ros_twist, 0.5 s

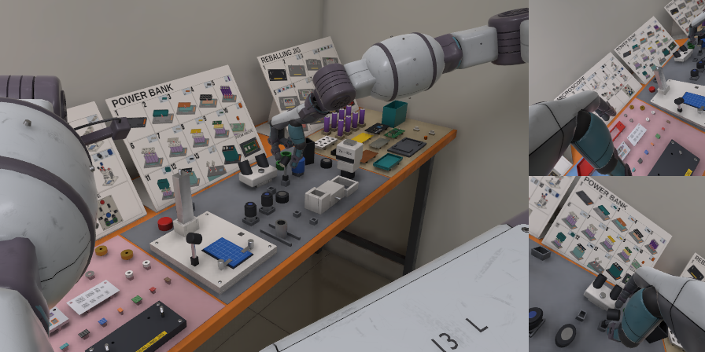R 816 -204 82, 6 0 -100, 100 -6 6, 19, tips 21 31 153, 22 85 155, 9 54 93. L 726 419 224, 0 0 -100, -94 34 0, 119, tips 22 14 152, 30 -130 154, 6 -130 154. Base. Camera 129 645 608, 59 -66 -47, -75 -66 -2

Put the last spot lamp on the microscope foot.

right_twist: {linear: {x: 0.000, y: 0.000, z: 0.000}, angular: {x: 0.00, y: 0.00, z: 0.00}}
right_gripper: {position: 0.005}
right_thumb: {thumb_x: 0.000, thumb_y: 0.018, thumb_z: 0.000}
right_index: {index_x: 0.004, index_y: -0.023, index_z: 0.000}
right_middle: {middle_x: 0.000, middle_y: 0.000, middle_z: 0.000}
left_twist: {linear: {x: 0.000, y: 0.000, z: 0.000}, angular: {x: 0.00, y: 0.00, z: 0.00}}
left_gripper: {position: 0.119}
left_thumb: {thumb_x: 0.000, thumb_y: 0.000, thumb_z: 0.000}
left_index: {index_x: 0.000, index_y: 0.000, index_z: 0.000}
left_middle: {middle_x: 0.000, middle_y: 0.000, middle_z: 0.000}
cmd_vel: {linear: {x: 0.000, y: 0.000}, angular: {z: 0.000}}
